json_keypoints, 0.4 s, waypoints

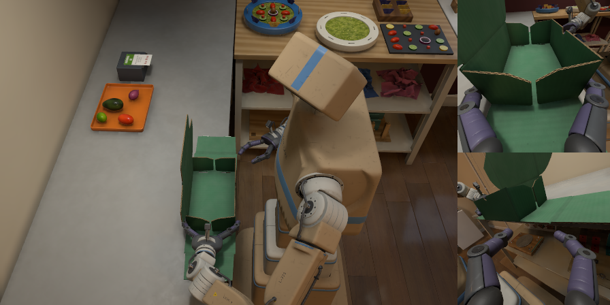R 206 -192 4, 77 62 -11, 56 -76 -35, 71, tips 0 -44 147, 0 44 147. L 321 113 35, -2 -94 -35, -100 2 0, 126, tips 0 87 137, 0 -88 137. Base. Camera 225 843 1219, 3 -65 -76, -100 -5 0
{"right": {"points": [112.9, -266.7, 17.2, 180.5, -157.5, 19.4, 231.3, -226.6, -12.3], "thumb": [0.0, -44.4, 146.5], "index": [0.0, 43.6, 146.8]}, "left": {"points": [323.6, 225.9, 76.1, 248.0, 115.1, 34.3, 394.0, 111.6, 34.8], "thumb": [0.0, 87.2, 137.3], "index": [0.0, -87.5, 136.5]}, "base": [0.0, 0.0, 0.000]}

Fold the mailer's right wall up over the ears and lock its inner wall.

{"right": {"points": [144.4, -268.7, 17.2, 211.0, -158.9, 19.5, 262.2, -227.5, -13.3], "thumb": [0.0, -44.3, 146.5], "index": [0.0, 42.7, 147.3]}, "left": {"points": [323.7, 225.8, 76.1, 247.9, 115.1, 34.3, 393.9, 111.4, 34.7], "thumb": [0.0, 66.1, 146.4], "index": [0.0, -53.3, 148.8]}, "base": [-0.1, 0.1, 0.000]}
